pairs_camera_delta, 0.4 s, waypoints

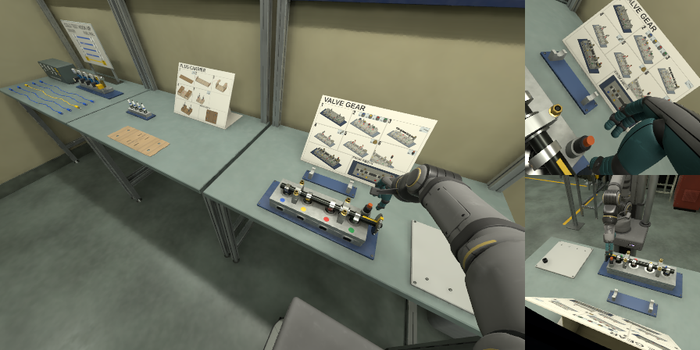R 345 75 567, 0 70 71, 34 -67 66, 36, tips 13 15 104, 20 64 105, 5 63 105. Base. Camera 596, 0 -71 -71

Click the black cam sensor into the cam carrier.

position x=+2 y=+0 z=-41 rotation rx=-0.1 ry=-0.3 rz=-0.4 grip=+1 thumb thumb_x=+0 thumb_y=+0 thumb_z=+0 index index_x=+0 index_y=+0 index_z=+0 middle middle_x=+0 middle_y=+0 middle_z=+0
